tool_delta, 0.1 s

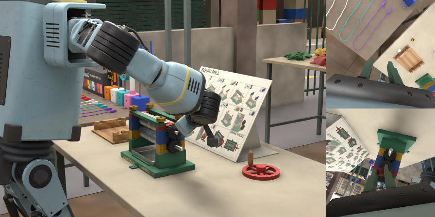R 58 380 1378, -22 48 85, -73 49 -47, 20. L -376 225 2083, 0 100 -1, 86 0 -52, 38. Base. Camera 544, 0 23 97, 100 2 0

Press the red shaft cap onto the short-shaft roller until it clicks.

R513518500505496501481 L500500500 B500500500
